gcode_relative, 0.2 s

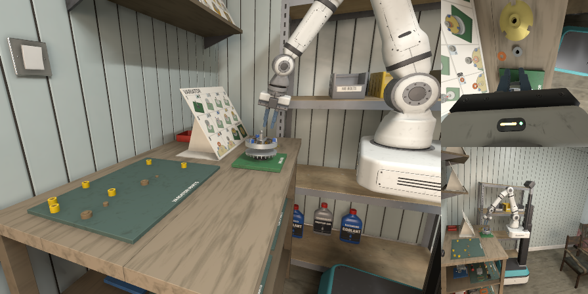R 486 35 960, 23 -10 -97, -95 -22 -21, 18. Base. Camera 185 911 1117, 50 -83 -26, -86 -51 -2

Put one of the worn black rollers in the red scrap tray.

G91 G1 X-9.8 Y31.3 Z13.5 A-6.6 B-1.5 C16.2 S17.9
